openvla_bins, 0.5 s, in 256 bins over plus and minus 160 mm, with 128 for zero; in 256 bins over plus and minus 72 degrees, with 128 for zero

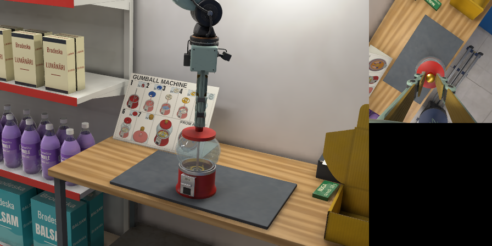R 50 -19 1595, -4 94 33, -2 33 -94, 36. Camera 789, 4 -94 -33

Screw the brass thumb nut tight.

128 128 128 128 129 128 0
